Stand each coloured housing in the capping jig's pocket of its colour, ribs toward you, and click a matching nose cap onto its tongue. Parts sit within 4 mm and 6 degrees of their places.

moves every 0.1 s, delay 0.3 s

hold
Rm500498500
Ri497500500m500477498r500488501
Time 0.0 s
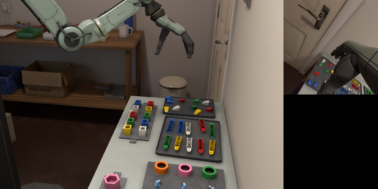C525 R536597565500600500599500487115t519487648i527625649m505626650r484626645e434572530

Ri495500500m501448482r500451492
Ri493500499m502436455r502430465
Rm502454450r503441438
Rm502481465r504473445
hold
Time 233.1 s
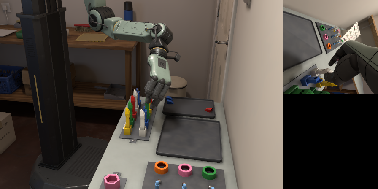C525 R512622497463591479539495408013t519534649i521579650m508553589r487548580e452570595

R506502522502472499500
R507503522502472499500
R507503522503471499500
R507503522503471499500
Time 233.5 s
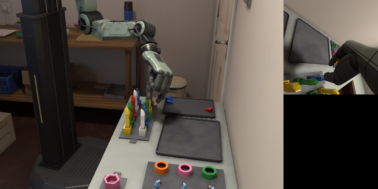C525 R515621507478592467577496436013t519534649i520579650m508552590r487548580e440574603

R507503522503472499500
R507503522503472500500
R507504523504469501500
R508504524504467501500
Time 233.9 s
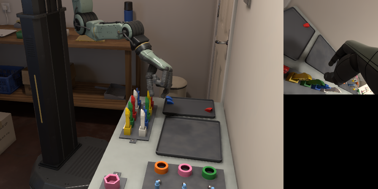C525 R519622517494593463597496475013t519534649i520579650m508552590r487548580e436575606

R509503525504466501500
R510503527504464502500
R510505527503462502500
R510508527503462502500
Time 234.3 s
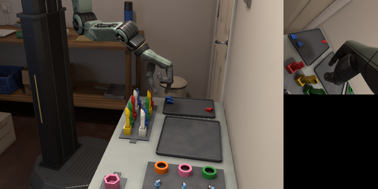C525 R523623528510594467597498523013t519534649i520579650m508552590r487548580e438574602

R511513527503463503500
R511517526503463503500
R511523525502465503500
R510529523502469503500
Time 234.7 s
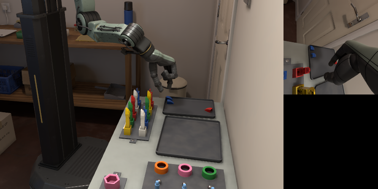C525 R528626541523595478569500572013t519534649i520579650m508552590r487548580e445571594

R507527518501476503500
R505520511501484502500
R502512506501492501500
hold
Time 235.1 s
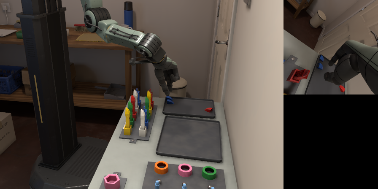C525 R533637552526596493526500597013t519534649i520579650m508552590r487548580e457565585

R499500501500500500500
hold
R500500500
R500503499
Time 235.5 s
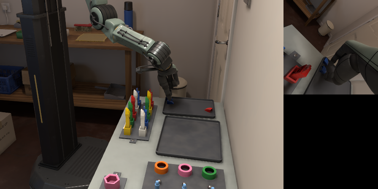C525 R534642554526597496515500599013t519534649i520579650m508552590r487548580e460564584

R500508499
R500510500
R500509500
R500506498
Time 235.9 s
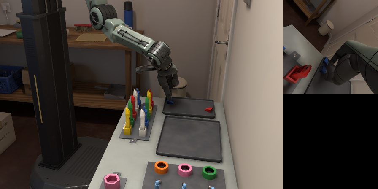C525 R534643554526597496515500599013t519534649i520579650m508552590r487548580e461563583

R500502495
R499500494
R498500493
R499500495
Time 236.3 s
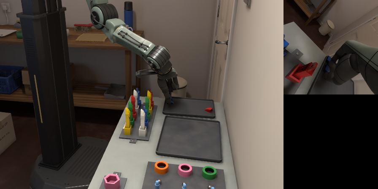C525 R534646553526597496515500599013t519534649i520579650m508552590r487548580e462562582

hold
hold
hold
hold
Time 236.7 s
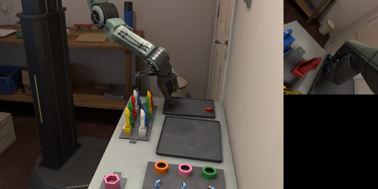C525 R533646551526597496515500599013t519534649i520579650m508552590r487548580e462561580

R499499501500498500500
R498499502500497500500
R498499503500496500500
R499501503500496500500
R500503501
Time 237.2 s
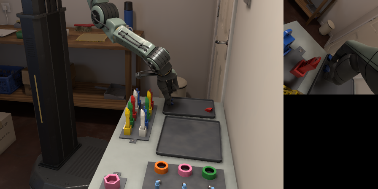C525 R533646551526597497514500599013t519534649i520579650m508552590r487548580e463561580

R500504500
R499505500
R500504500t500503500i500497500
R500503500t500506500i501494500
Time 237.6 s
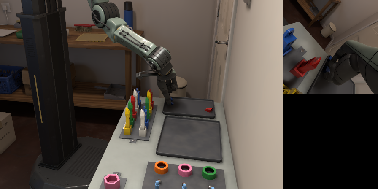C525 R533647552526597498509500600013t519534649i520579650m508552590r487548580e463561580

R500502501t500506500i501493500
Rt500506500i501493500
Rt500502499i500496499
Rt501506498i501493498m500500498r500500499
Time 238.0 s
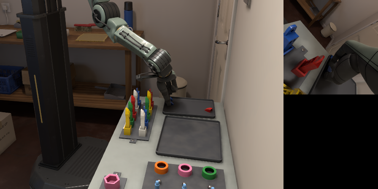C525 R533648552526597498510500600008t520538649i521577651m508552590r487548580e464560579

Rt501510496i502489496m500499496r500500496
Rt501511497i502488496
R500500499t501511497i502488496m500500496r500500496
R500493499499502501500i502488497m500500496r500500497
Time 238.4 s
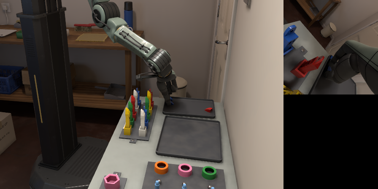C525 R533648553526597498510499600006t520539649i521575651m508552589r487548579e464560579

R502486500499507500500t501509498i502490498m500500496r500500497
R507485502500518500500t501506499i501494499m500500496r500501497
R511488502500528500500t501508498i501493498m500500496r500501497
R515493502500535499500t501509497i501492497m500500496r500501497
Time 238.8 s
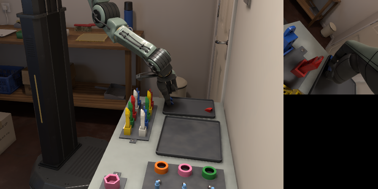C525 R533646552525597497512500599005t519539649i521574650m508552583r487548574e462562582

R517497502500538499500t501510497i501490497m500501497r500501497
R518499502499537499500t501511497i501489497m500501498
R519500501499535499500m500501498r500501498
R518501501499532499500m500501498r500502499
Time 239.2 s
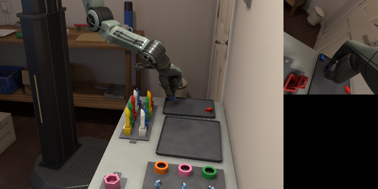C525 R538642552521597486555500584005t519539649i521574650m508552578r487549570e452569593

R517501501499528499500
R516501501499527499500
R515501500499525499500
R513502500499523499500
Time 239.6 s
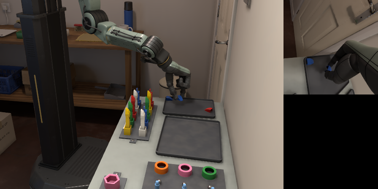C525 R545642553511597477589501546006t519539648i521574651m508554576r487551568e448572601

R513501500499522500500
R513501501499521500500
R513501500499521500500
R512502500499521500500
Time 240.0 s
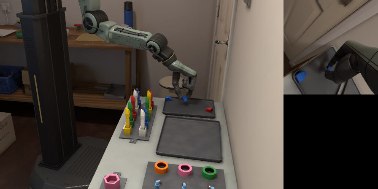C525 R551642552502597474600501510006t519539648i521574651m508554575r487552568e449573605

R512502500499521500500
R513502500500521500500
R513503500500521500500
R513504500499522500500
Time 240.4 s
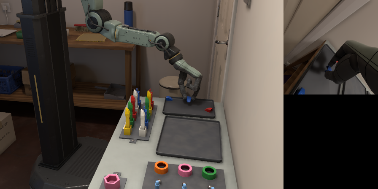C525 R557643552493596474597501477006t519539648i521574651m508554575r487552568e454571606

R511505500499520500500
R509506500499515500500
R505508500500509500500
R501508500t502510498r500500499
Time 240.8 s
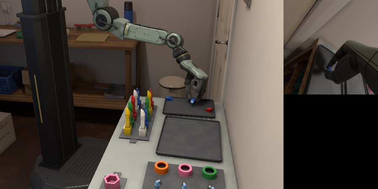C525 R562645552485596478585501447006t519539648i521574651m508554575r487552568e465567605

R500506500500501499500t501505499i501495499
R500503500501500498500t500500499i500501500r500500501
R499501500t500500499r500500501
Rt500499500i500501500
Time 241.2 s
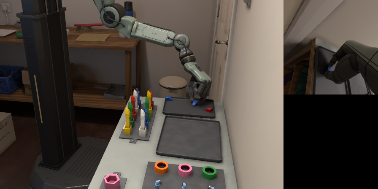C525 R564648552482596479578501437006t519539649i521574650m508554575r487552567e469565605

R500501499503500498500i500501500
R499501498506500496500t500499500i500502500
R497501497510500492500t500496500i499506500m500500501r500499501
R496501497515500488500t500495500i499507500m500499506r500498505
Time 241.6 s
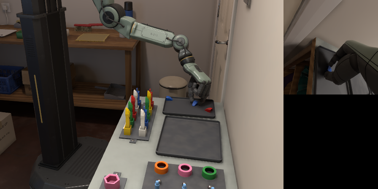C525 R564648552484597481578500437009t519537649i521575651m508554575r487552568e468566605

R496501496518500486500t500497500m500499505r500497508
R497500496517500486500i499505500m500499508r500498508
R497500496516500487500r500499506
R498501496516500487500t500501500i500499500m499501505
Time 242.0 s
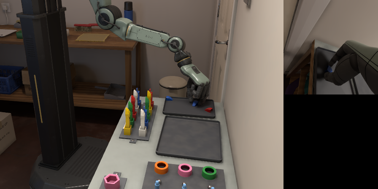C525 R563648552498600499578501437015t519533649i520579650m508553579r487550571e461568602

R498501497515500487500i500497500m499500503r500500502
R497501497514500488500i500499500m500500504
R497501497514500488500t501505499i501495499r500500499
R498502497514501488500t500499500i500498500r500500501
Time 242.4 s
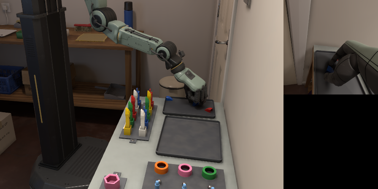C525 R563648552518596523578501438016t519533649i520582650m508553586r487548579e457569598

R498502497513501489500m500500501r500500501
R498501498511500491500r500500501
R499501499508500494500
R500500499504500497500
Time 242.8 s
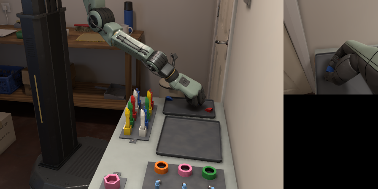C525 R563649551534584542578500437012t520535648i520579650m508552589r487548579e457568592

hold
R500500501
hold
hold
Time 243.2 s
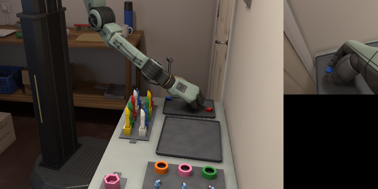C525 R562649551540577550578500437014t519533649i520580650m508552589r487548580e458567589

R500500500500499500500
R501500501500498500500
R501500500500498500500
R501500500500498500500t500502500i500497500
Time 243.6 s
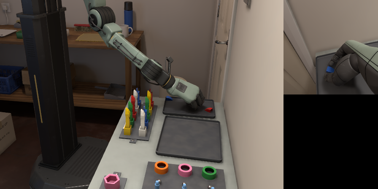C525 R562649551540577550578500438014t519533649i520580650m508552589r487548580e458566589

Rt500505500i501494500
R500501500i501494500
Rt500504500i501494500
Rt500504500i501494500
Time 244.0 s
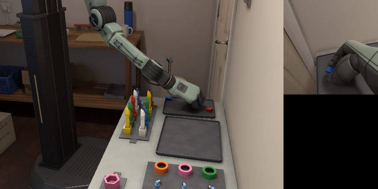C525 R563649551539577551580500440013t519534649i520578650m508552589r487548580e459566588

Rt500502499i500496499
Rt500506498i501493497m500500498r500500497
R500500501t500507498m500500496r500500496
R499493501499501500500t500505499i501497499
